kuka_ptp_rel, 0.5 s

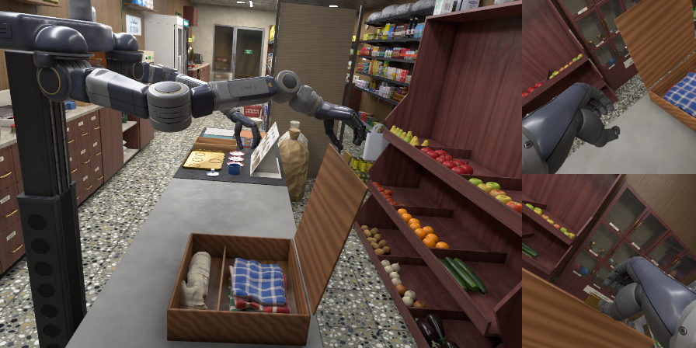R joints 19 86 -74 46 43 -42 37, 812 -164 516, 44 1 -90, 90 1 44, 28, tips 15 25 124, 21 68 125, 4 69 125, -13 69 122, -28 71 109. L joints 72 81 -100 99 77 -34 19, 536 247 373, 11 -24 -96, -96 24 -17, 30, tips 15 -25 124, 21 -69 125, 4 -69 125, -12 -70 122, -27 -72 109. Torso joints 810. Base. Camera 537 -1126 745, 4 94 -33, 100 -2 8

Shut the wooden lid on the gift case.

R: PTP_REL {A1 -0.59, A2 -2.45, A3 -0.23, A4 -1.17, A5 -1.29, A6 1.41, A7 0.31}
R: GRIP(28.2)
L: PTP_REL {A1 0.04, A2 0.02, A3 0.00, A4 0.10, A5 -0.08, A6 0.00, A7 0.09}
